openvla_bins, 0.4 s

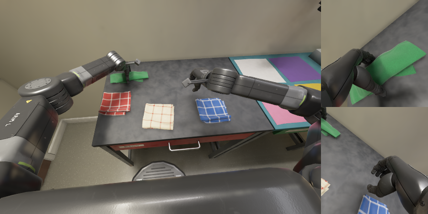R 161 -106 590, -2 36 93, -8 -93 35, 31, tips 15 24 124, 21 70 125, 4 70 125, -13 70 122, -27 72 109. L -210 -203 790, -1 52 85, 10 85 -52, 94, tips 15 8 124, 21 -101 126, 4 -101 125, -13 -102 121, -28 -100 105. Base. Head -5 56. Camera 1410, 0 -54 -84

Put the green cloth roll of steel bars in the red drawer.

128 128 128 128 128 128 84 128 128 128 128 128 128 128 128 128 128 128 128 128 128 128 128 130 127 128 128 128 229 128 124 128 128 131 128 128 132 128 128 133 128 128 132 130 128 128 128 128 128
